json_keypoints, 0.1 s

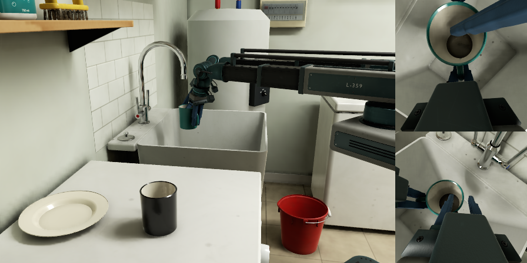R 816 399 927, 9 62 -78, 99 -13 1, 36. L 723 405 882, 25 0 -97, 1 -100 0, 11. Camera -421 1181 1297, 78 -54 -31, -57 -82 -1
{"right": {"points": [805.7, 324.2, 1020.2, 788.6, 402.5, 926.7, 844.1, 395.0, 927.0]}, "left": {"points": [692.2, 404.8, 998.0, 722.9, 389.2, 882.0, 722.7, 420.1, 881.9]}}

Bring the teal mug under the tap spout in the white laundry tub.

{"right": {"points": [805.9, 324.8, 1019.8, 791.6, 402.2, 925.9, 841.1, 395.5, 926.1]}, "left": {"points": [691.6, 404.7, 998.3, 722.8, 394.5, 882.5, 722.7, 414.5, 882.4]}}
